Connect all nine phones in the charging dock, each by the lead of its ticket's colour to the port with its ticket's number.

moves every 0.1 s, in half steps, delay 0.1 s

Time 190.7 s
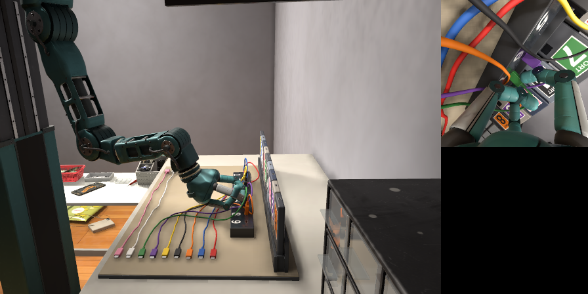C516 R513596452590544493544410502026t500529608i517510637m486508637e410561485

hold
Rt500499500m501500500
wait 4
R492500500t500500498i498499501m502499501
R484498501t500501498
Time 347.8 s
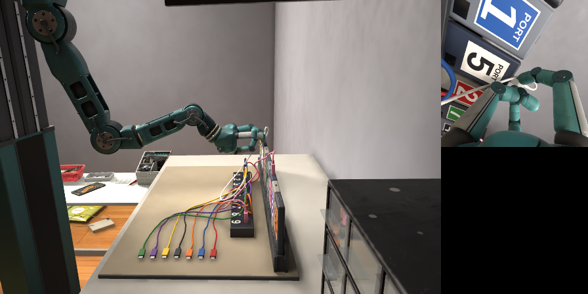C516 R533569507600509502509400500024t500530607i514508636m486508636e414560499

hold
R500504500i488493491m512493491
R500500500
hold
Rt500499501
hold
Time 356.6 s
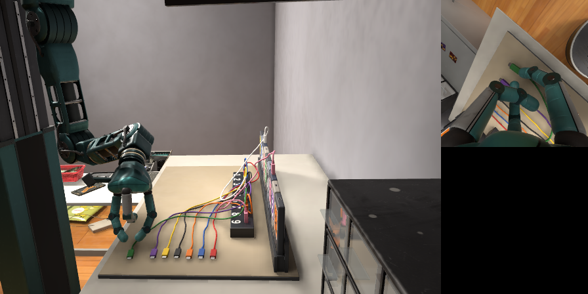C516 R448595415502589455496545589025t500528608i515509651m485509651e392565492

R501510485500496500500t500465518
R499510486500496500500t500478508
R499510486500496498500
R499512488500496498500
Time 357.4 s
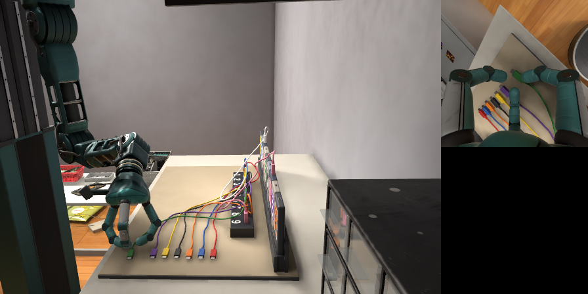C516 R448601410504589455493546589028t500478637i519511637m481511637e392565492

R500516500
R500514500
hold
R500504500
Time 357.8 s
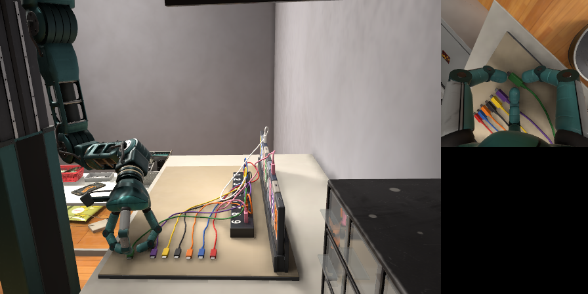C516 R448604410504589454493546589028t500478637i519511636m481511637e391565492

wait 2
Rt500506500i496497500m505497500
Rt500511500i491495500m510494500
Rt500502498i497498498m503498498
Rt500508494i489493492m511493492
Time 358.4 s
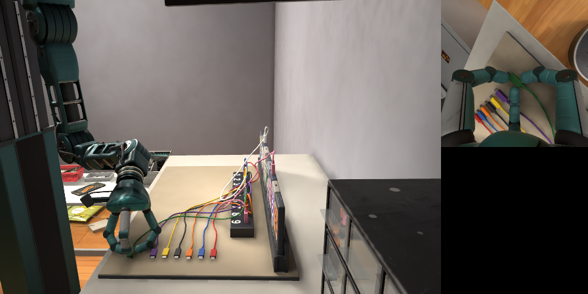C516 R448605410504589455493546589019t500483637i516509636m485509637e391565492

Rt500513489i481489483m519489482
Rt500518487i476486478m524486477
Rt500511492
Rt500504499
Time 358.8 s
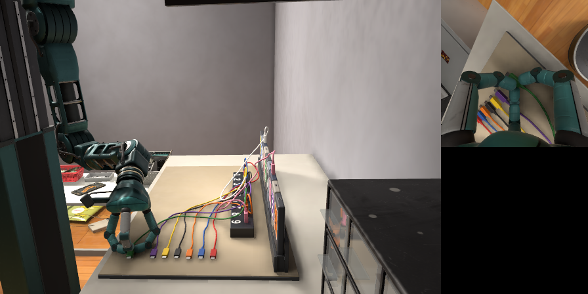C516 R448605410504589455493546589007t500497626i514508635m486508635e391565492

Rt500499504
hold
Rm523486478
Rt500499500i478487480m522487479
Rt500498501i479488482m521488481
Rt500498501m520488482
Ri480488483
Ri479488482
Rt500501499i479488481m521488480
Ri478487480m522487480
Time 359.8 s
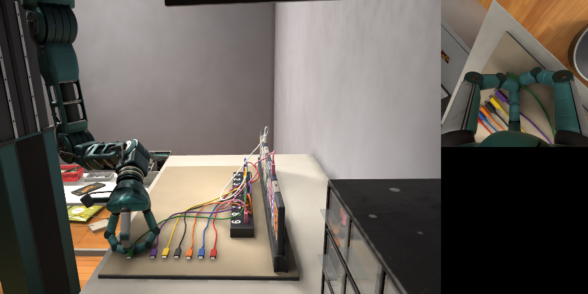C516 R448605410504589455493546589006t500498627i514508635m486508636e391565492

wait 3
Ri478488481
Rm521488480
Rt500499500i479488481
Rm521488481
Rt500499501
Rt500501500i478487480m522487480
Rt500502499i477487479m523487478
hold
Rm523487479
Rt500499501i478487480m522487480
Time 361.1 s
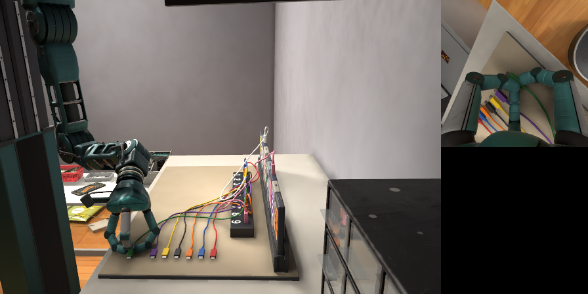C516 R448605410504589455493546589005t500500626i514508636m486508636e391565492

Rt500498501i479488481m521488480
Rm521488481
Rt500499501i480488482m520488482
Ri479488481m521488481
Rt500501499i478487480m522487479
hold
hold
Rm522487480
Rt500500501
hold
hold
Ri479488481m521488480
Rt500499500i479488482m521488481
hold
Ri480488482m520488482
hold
Rt500501499i478488480m521488480
Rm522487479
hold
Ri478487480
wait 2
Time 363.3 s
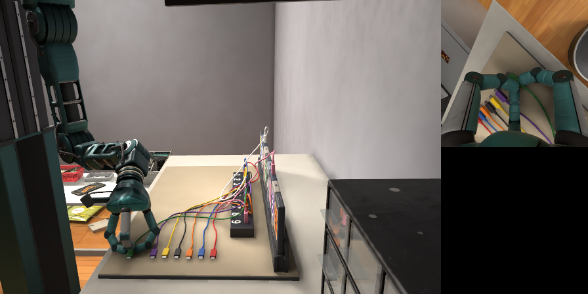C516 R448605410504589455493546589005t500499627i514508636m486508636e391565492

Rt500516494
hold
Rt500516493
Rt500516488
Rt500515486
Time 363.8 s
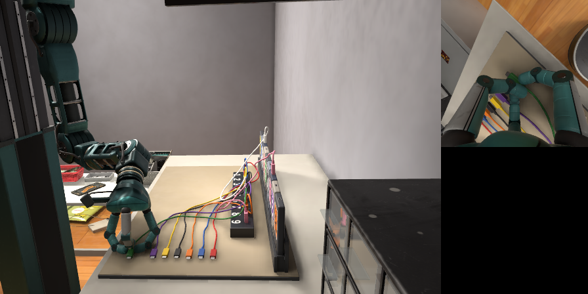C516 R448605410504589455493546589014t500514621i514508636m486508636e391565492

hold
hold
hold
hold
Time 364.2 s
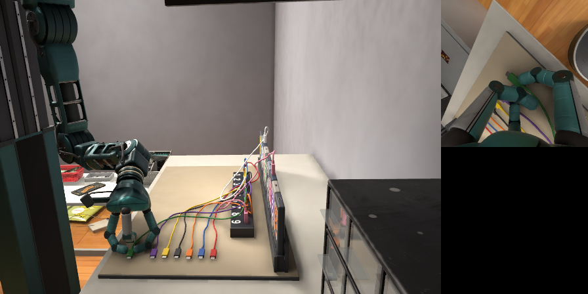C516 R448605410504589455493546589024t500529607i514508636m486508636e391565492

hold
R502472502
R507440505500500498500
R517410515499502486500
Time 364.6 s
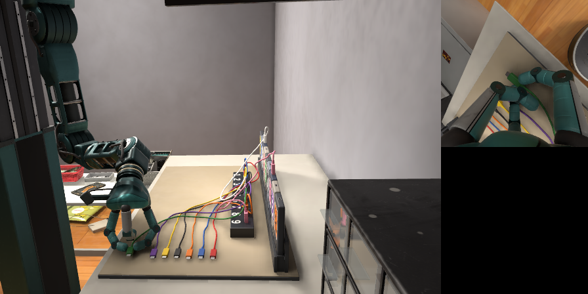C516 R448601411505589455493546589024t500529607i514508636m486508636e391565492

R524402526500502471500
R528408533499502457500
R530422534499502449500
R532436534498502445500
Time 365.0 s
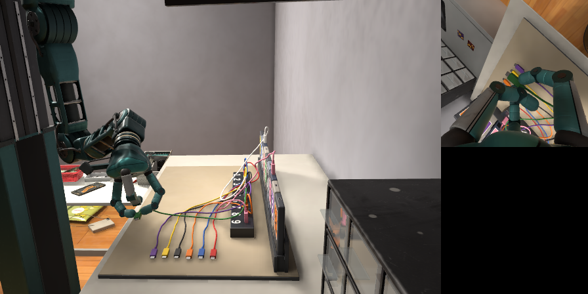C516 R454582416524585454504547588024t500529607i514508636m486508636e391565493

R534444534498502445500
R534452536498502445500
R536456535500502445500
R536460535500502445500
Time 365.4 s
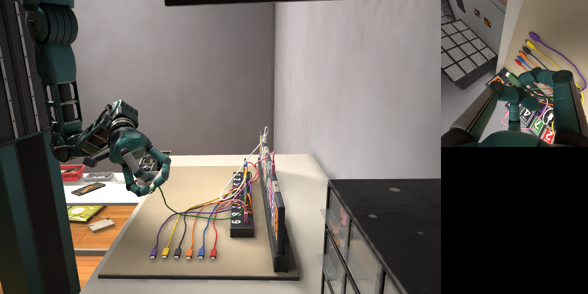C516 R462571423553569452523543587024t500529607i514508636m486508636e384565497

R537462537498502445500
R539466537500502445500
R539468537502502444500
R539472537507504445500
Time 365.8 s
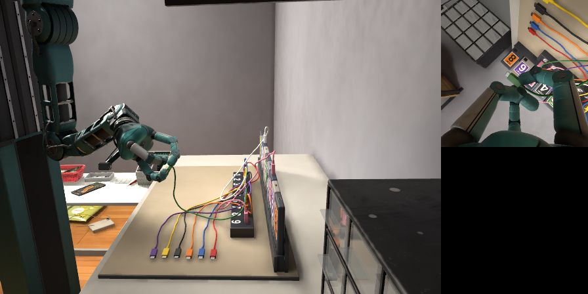C516 R469563429573548450538533587024t500529607i514508636m486508636e378565500

R541474536513506446500
R543476536517506447500
R543478536522504448500
R543480538524502450500
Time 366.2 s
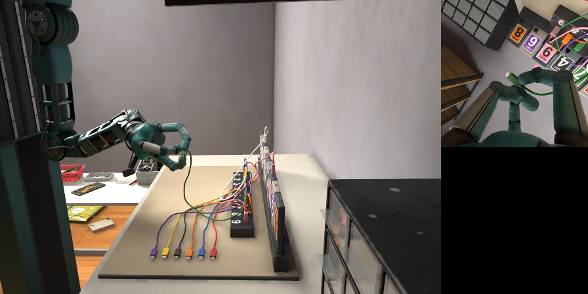C516 R479557437584518449550507586024t500529607i514508636m486508636e377565499

R545482537526500451500
R547484539529498455500
R550484540533496456500
R550484540537492461500
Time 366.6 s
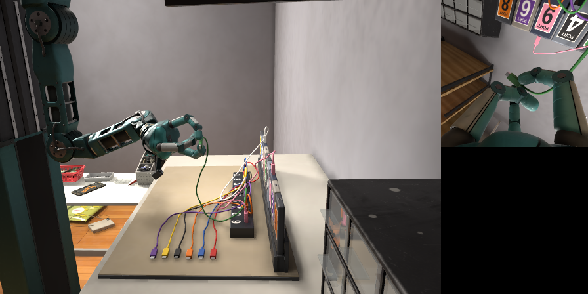C516 R488552445587498451547474584024t500529607i514508636m486508636e382565497

R554486542540490467500
R556488543544486478500
R559490545549484489500
R556492543551482501500
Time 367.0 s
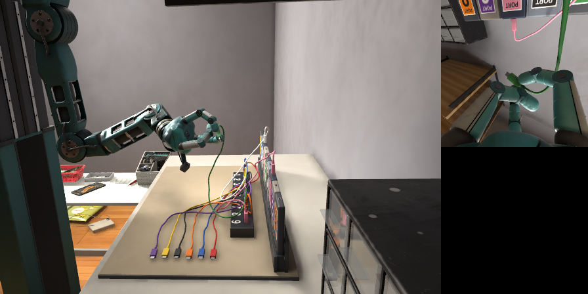C516 R499550454589493455533442575024t500529607i514508636m486508636e390565496

R554496542553482507500
R551498538553484509500
R549500537552484511500
R546504533552484513500
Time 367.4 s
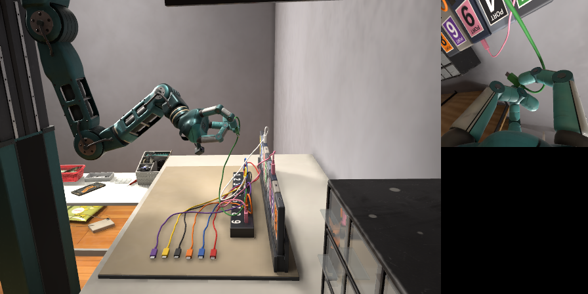C516 R511549462593510466528419551024t500529607i514508636m486508636e403563495

R545508529552486513500
R543512528552490515500
R542516526551490518500
R544524523550492516500
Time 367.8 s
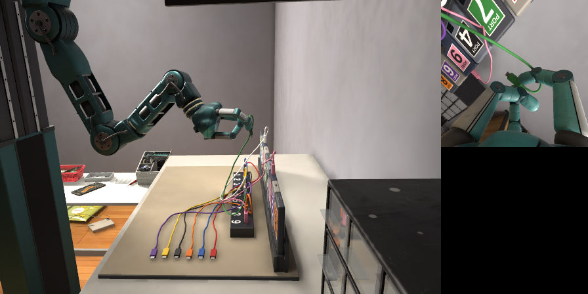C516 R520552469594529481532408522024t500529607i514508636m486508636e417559492

R545534519546494515500
R542550513531496510500
R534556507
R519544504
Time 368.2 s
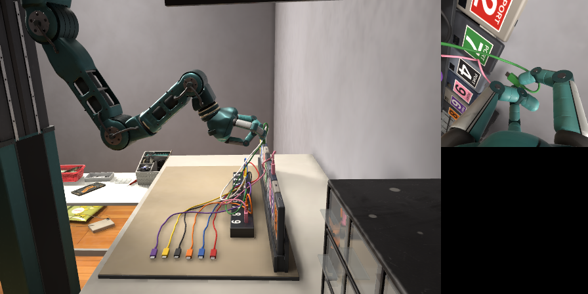C516 R529560472592539494539408498024t500529607i514508636m486508636e427554488

R507522503
R500506500
hold
hold
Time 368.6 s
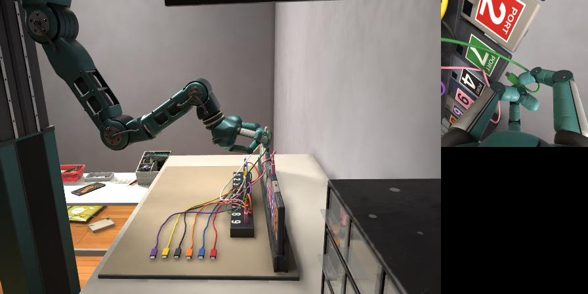C516 R530564472592539494539408498024t500529607i514508636m486508636e426554488

hold
R502504500
R502506500
R502506498
R500506498
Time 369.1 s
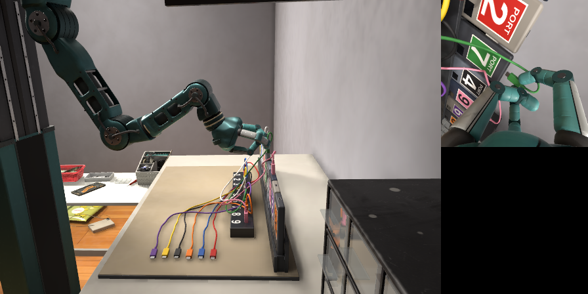C516 R531565472592539494539408498024t500529607i514508636m486508636e426554488

hold
R500504500
hold
R500504502
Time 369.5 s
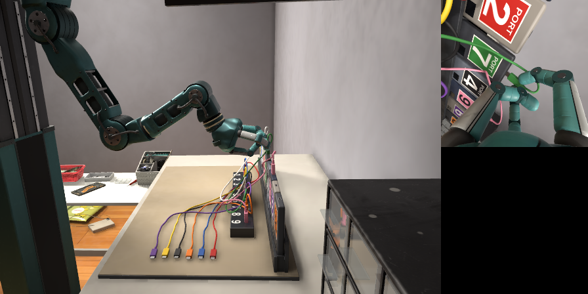C516 R531566472592539494539408498024t500529607i514508636m486508636e426554488

hold
R502504500
hold
R500504500
R498506500
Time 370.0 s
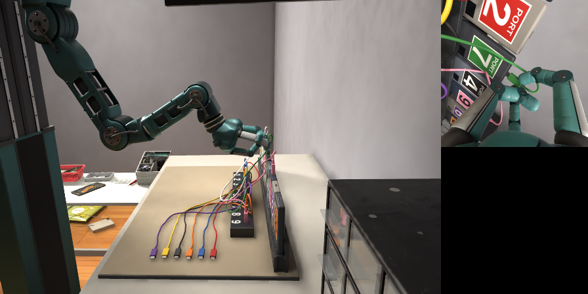C516 R531566472592539494539408498024t500529607i514508636m486508636e426554488

R500508500
hold
hold
hold
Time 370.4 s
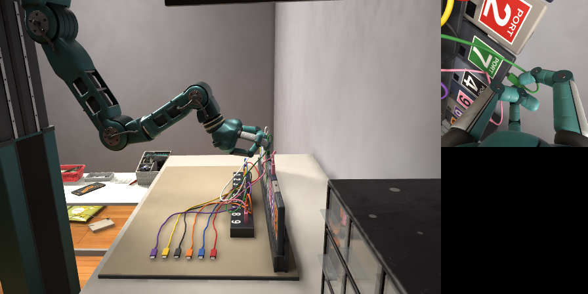C516 R531566472592539494539408498024t500529607i514508636m486508636e426555488

R500508500
R500512500
R500514500
R500514500
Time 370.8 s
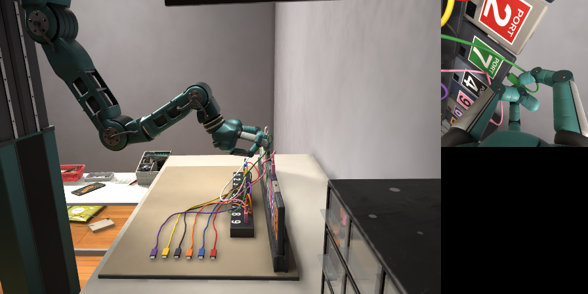C516 R531567472592538494538408499024t500529607i514508636m486508636e426555488

hold
R500512500
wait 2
R500514500
R500516500
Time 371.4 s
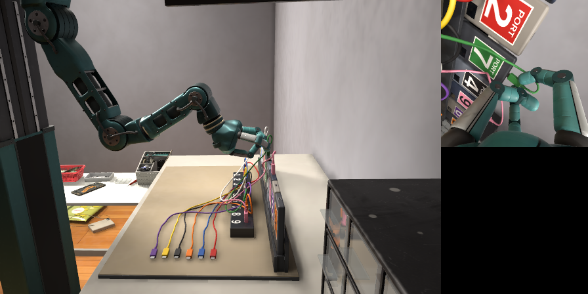C516 R531567472592538494538408499024t500529607i514508636m486508636e425555488

R500518500
R500516500
hold
hold
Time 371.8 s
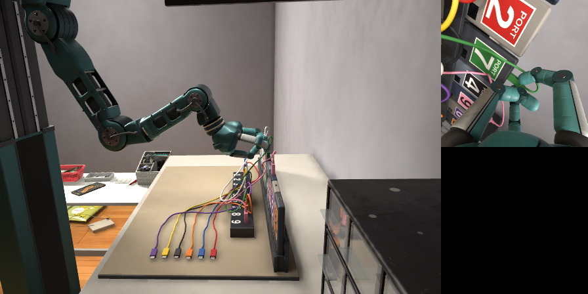C516 R531568472592538494538407499024t500529607i514508636m486508636e425555488

R500508500i485492489m515492488
R500502500
hold
R502500500
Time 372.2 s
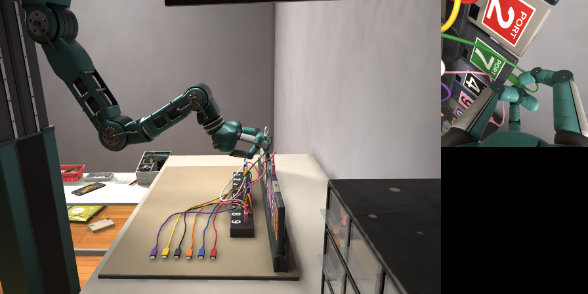C516 R531568472592539494539408498024t500529607i514508636m486508636e425555488

hold
Ri491495494m509495494
Rt500499501i501500500m499500500
Ri500500501m499500501
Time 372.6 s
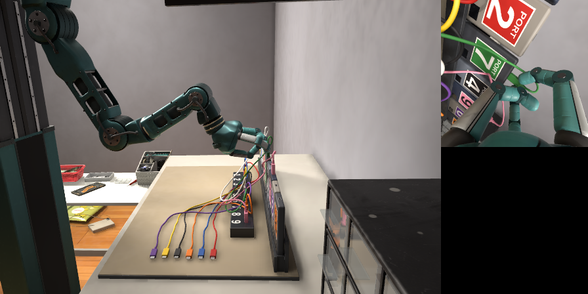C516 R531568472592539494539408498024t500529607i514508636m486508636e425555488

Ri499500500m501500500
hold
Ri499500500m501500500
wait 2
Rt500500499
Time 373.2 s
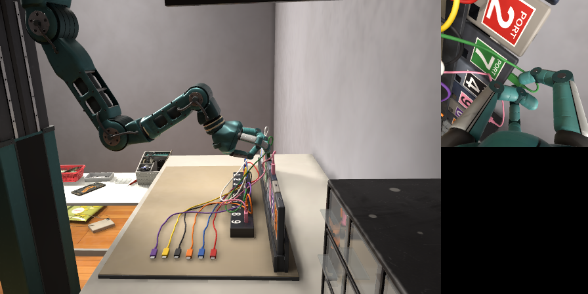C516 R531568472592539494539408498024t500528608i514508637m486508637e425555488

hold
hold
R478496501t500500499i498499501m502499501
R451494502
R417494504
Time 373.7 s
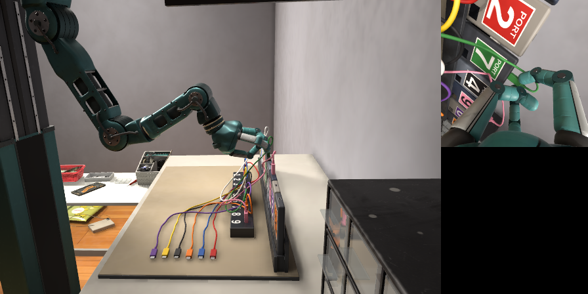C516 R530567472592539494539408498023t500528607i514508637m486508637e425555488

R402496503498500498500t500500499i498499501m502499501
R417492493487492499500i498499501m502499501
R445488481476484501500t500500499i498499501m502499501
R470488474468480503500t500500498i498499500m502499500
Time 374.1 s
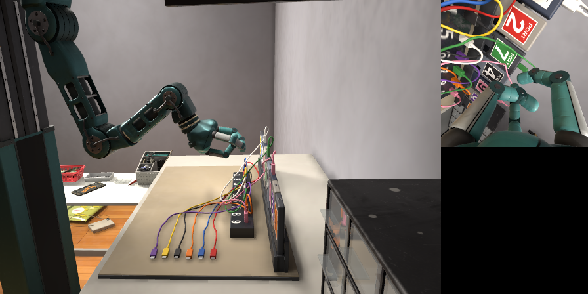C516 R512566473592539494539408502020t500528606i512507638m488507639e411561490

R484492473466480503500i498499500m502499500
R488496474466482503500i498499500m502499500
R488498474466482505500t500500499i498499500m502499500
R486500472465482508500t500499499i498499500m502499500
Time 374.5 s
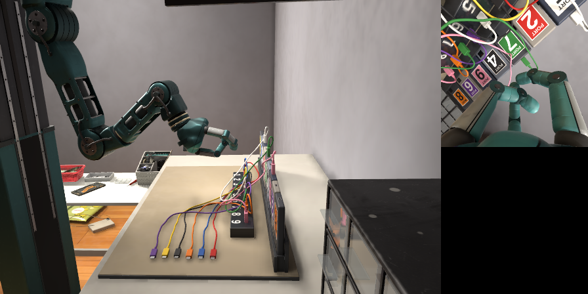C516 R508564468592540498539412528017t500528604i510506639m491505639e409562489

R487500470465482510500i498499500m502499500
R487504470466482512500i498499500m502499500
R487506468468482513500t500500498i498499500m502499500
R485510467468484515500i498499500m502499500
